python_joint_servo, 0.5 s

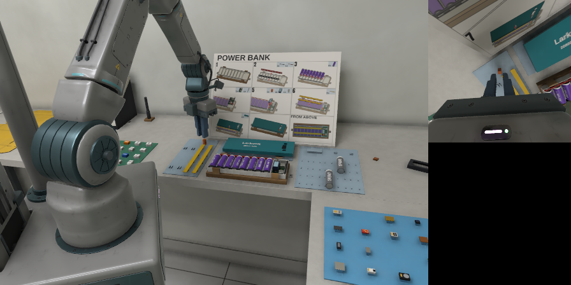R joints -57 39 3 104 -3 37 26, 326 435 45, 0 0 -100, 56 -83 0, 14. Torso joints 526. Base. Camera 221 -528 501, 13 88 -46, 98 -19 -8
arm.servo_j([-0.987, 0.684, 0.045, 1.809, -0.045, 0.653, 0.459])
arm.gripper.move(0.014)
torso.move(0.526)
base.move(0.000, 0.000, 0.000)

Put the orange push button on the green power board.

arm.servo_j([-0.986, 0.705, 0.045, 1.814, -0.046, 0.625, 0.457])
